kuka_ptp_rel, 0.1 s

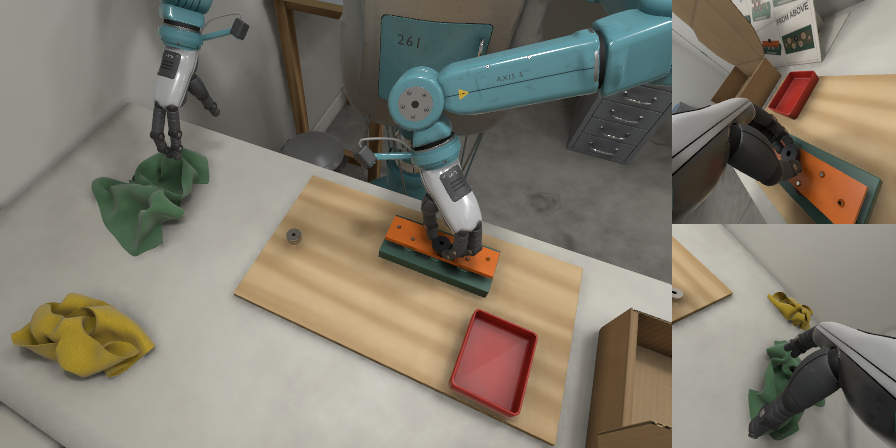R joints 48 94 -35 137 63 -70 60, 419 -374 129, 0 0 -100, 98 -18 0, 96, tips 15 -12 123, 21 106 124, 4 106 125. L joints 111 10 -109 96 74 -99 136, 516 78 81, 0 0 -100, -62 -79 0, 20, tips 14 -29 124, 21 -65 125, 4 -64 124. Torso joints 265. Base. Camera 852 29 592, -53 -19 -83, -27 96 -5

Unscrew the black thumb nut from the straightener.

R: PTP_REL {A1 -0.05, A2 0.03, A3 -0.06, A4 0.02, A5 -0.07, A6 0.08, A7 0.05}
L: PTP_REL {A1 -0.55, A2 -2.62, A3 -0.39, A4 -7.07, A5 5.99, A6 -2.54, A7 6.93}
L: GRIP(5.2)
